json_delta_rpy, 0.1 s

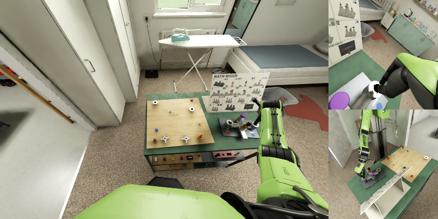R 554 -583 114, 0 1 -100, 31 -95 -1, 0, tips 15 38 124, 16 55 126, 6 45 65, -10 42 58. Base. Camera 124 5 734, 60 5 -80, 9 -100 0

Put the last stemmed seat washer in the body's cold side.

{"arm": {"position": {"x": 0.1, "y": -0.5, "z": -1.0}}}
